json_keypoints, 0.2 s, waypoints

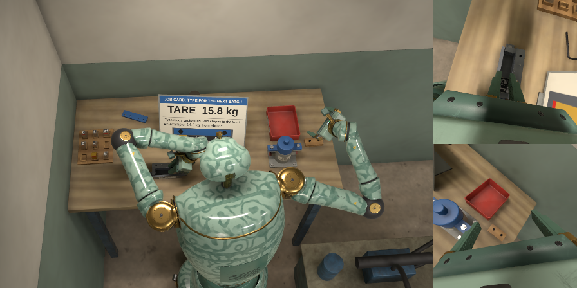R 352 -471 196, 71 9 -70, 51 -75 42, 110. L 376 151 56, 13 55 -83, 98 -22 0, 16. Base. Camera -527 264 1841, 47 -16 -87, -28 -96 2
{"right": {"points": [266.3, -482.3, 279.7, 318.3, -422.5, 168.6, 385.1, -519.4, 223.8]}, "left": {"points": [360.6, 84.7, 155.5, 393.3, 146.6, 56.4, 358.0, 154.6, 56.4]}, "base": [0.0, 0.0, 0.000]}

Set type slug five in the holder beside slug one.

{"right": {"points": [266.3, -482.1, 279.7, 318.3, -422.3, 168.6, 385.1, -519.2, 223.8]}, "left": {"points": [360.6, 83.4, 148.3, 389.4, 146.0, 49.1, 361.9, 152.2, 49.0]}, "base": [0.1, 0.1, 0.000]}
